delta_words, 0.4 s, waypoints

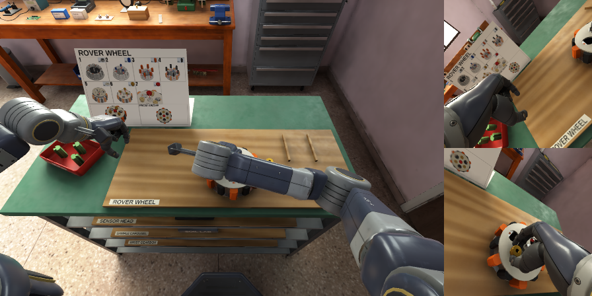R -2 543 344, 0 100 0, 30 0 95, 21, tips 16 26 124, 24 62 125, 6 63 125, -10 41 66, -21 39 59. L -292 466 366, 0 100 0, -26 0 -96, 23, tips 15 -20 125, 15 -73 126, 7 -44 74, -10 -40 66, -21 -39 60. Base. Head 0 52. Camera 639, 0 79 61, 100 0 0

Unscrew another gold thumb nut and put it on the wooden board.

R right 1 near 1 ccw 52 close 17t502522494i498490497m499491497r500500495l501500497 L right 1 close 1t500500500i500500500m500501500r500500500l501500500 B500500500 E500500
